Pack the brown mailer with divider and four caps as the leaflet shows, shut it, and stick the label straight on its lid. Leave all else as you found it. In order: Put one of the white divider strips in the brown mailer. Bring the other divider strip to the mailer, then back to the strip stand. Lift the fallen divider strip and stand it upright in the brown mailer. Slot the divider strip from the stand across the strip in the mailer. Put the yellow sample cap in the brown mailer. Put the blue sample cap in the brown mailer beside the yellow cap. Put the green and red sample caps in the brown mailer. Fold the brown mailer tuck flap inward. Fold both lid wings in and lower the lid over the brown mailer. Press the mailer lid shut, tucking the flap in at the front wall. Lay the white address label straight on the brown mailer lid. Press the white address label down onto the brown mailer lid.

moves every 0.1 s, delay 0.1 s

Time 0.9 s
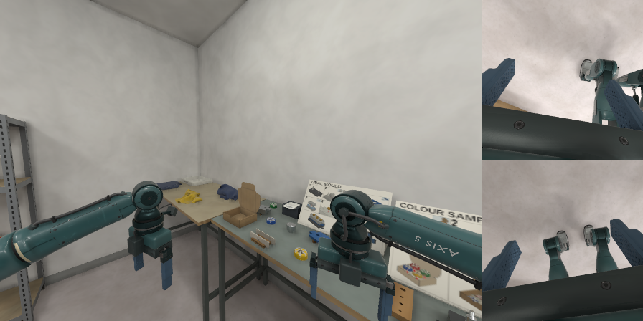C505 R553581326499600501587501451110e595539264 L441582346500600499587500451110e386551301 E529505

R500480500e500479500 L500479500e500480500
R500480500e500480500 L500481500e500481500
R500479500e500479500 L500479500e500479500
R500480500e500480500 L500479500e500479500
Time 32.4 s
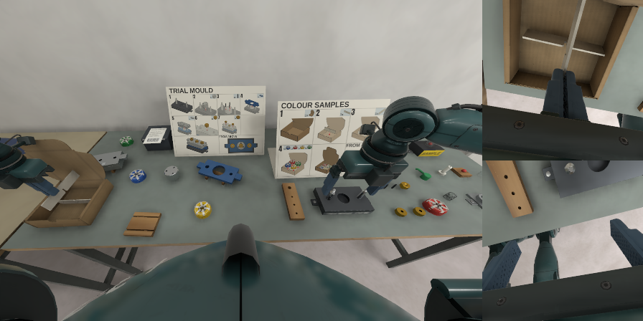C546 R568587312500600500600500500110e627529265 L353604319500600500600500504002e365524249 E500546

hold
hold
L500509499500499500500
L499517499
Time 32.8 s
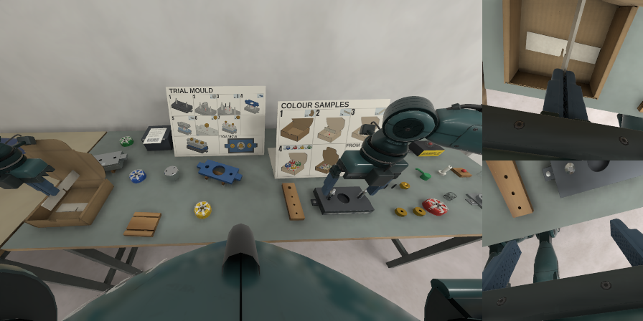C546 R568587312500600500600500500110e627529265 L353604319500600500600500504002e365524249 E500546

L499522499500499500500
L500520500
L501513500
hold
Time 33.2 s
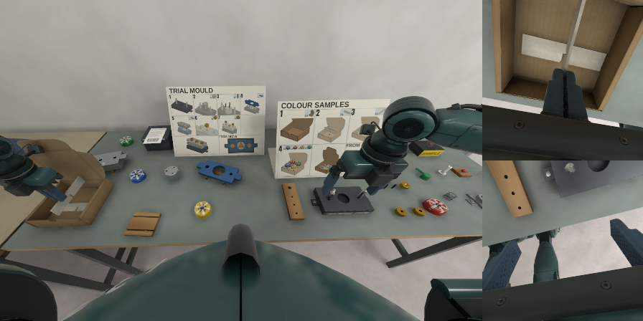C546 R568587312500600500600500500110e627529265 L353613319500600500600500505002e366524252 E500546

L500500500
hold
hold
L500502500
L500504500
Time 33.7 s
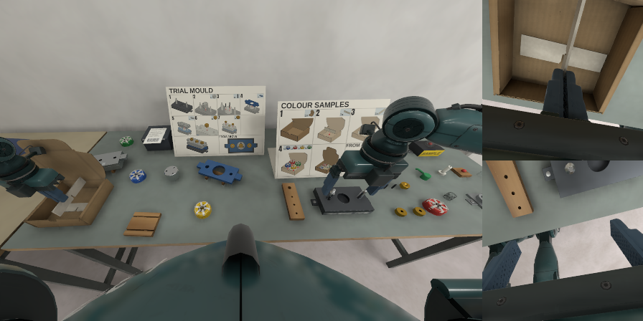C546 R568587312500600500600500500110e627529265 L353613319500600500600500506002e366525253 E500546

L500505500
L500506501
L500505501
L500505500
